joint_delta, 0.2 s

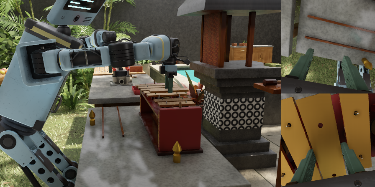R joints 123 26 -91 71 95 -94 45, 611 -177 243, -1 1 -100, -1 -100 -1, 48. L joints 140 73 -95 134 107 -97 -118, 349 307 280, 0 -1 -100, 0 -100 1, 54. Torso joints 403. Base. Camera 296 -1432 506, 14 97 -22, 99 -14 -1

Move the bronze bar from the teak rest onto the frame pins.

R492496499492494507494490 L500501500501500500500500 B500500500
